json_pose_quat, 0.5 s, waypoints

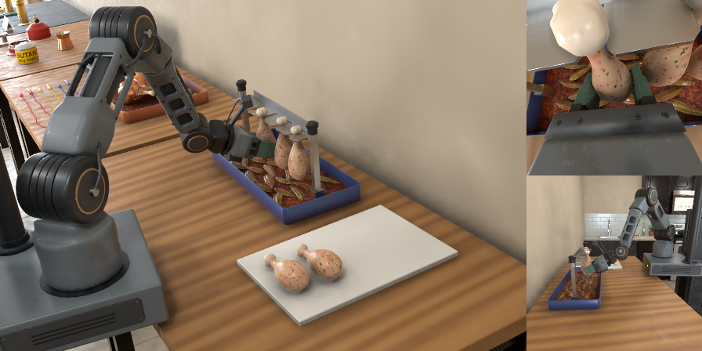R 525 343 100, 90 10 -43, 11 -99 0, 49. Base. Camera 91 -1060 734, 26 86 -44, 94 -33 -10
{"arm": {"position": [0.525, 0.343, 0.100], "rotation": [0.031, -0.845, -0.045, -0.532], "gripper": 0.049}, "base": [0.000, 0.000, 0.000]}

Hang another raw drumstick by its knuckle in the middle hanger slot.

{"arm": {"position": [0.542, 0.345, 0.093], "rotation": [0.032, -0.844, -0.046, -0.533], "gripper": 0.046}}
